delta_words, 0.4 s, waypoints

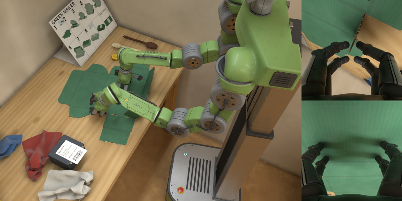R -115 1275 1067, -11 99 2, -20 0 -98, 117, tips 18 -65 146, 18 67 145, -18 64 147, -18 -64 147. L -246 1225 912, -46 82 34, 1 39 -92, 13, tips 19 16 144, 18 -13 143, -18 -13 143, -18 13 143. Base. Camera 2113, 2 79 61, 100 -2 0

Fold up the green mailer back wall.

R right 1 down 13 away 2 cw 1 tipleft 2 close 15t500502502i500497501m500500500r500501500 L left 6 away 12 tipnear 22 cw 11 tipleft 10 open 3t500498501i500501501m500501501r500499501 B500500500
